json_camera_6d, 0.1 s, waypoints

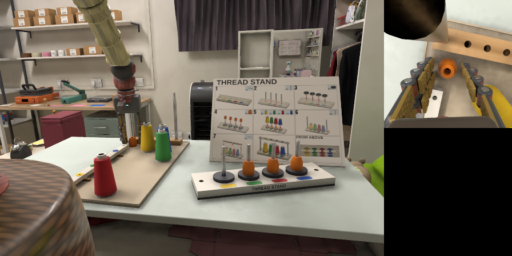R -236 43 1074, 3 91 41, 100 -3 1, 46. Base. Camera 1142, -3 -97 -25
{"arm": {"position": [-0.236, 0.043, 1.074], "rotation": [-0.020, -0.409, 0.912, 0.999, -0.033, 0.007], "gripper": 0.046}, "base": [0.000, 0.000, 0.000]}

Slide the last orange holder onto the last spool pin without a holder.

{"arm": {"position": [-0.236, 0.043, 1.074], "rotation": [-0.020, -0.410, 0.912, 0.999, -0.032, 0.007], "gripper": 0.026}, "base": [0.001, -0.001, 0.000]}
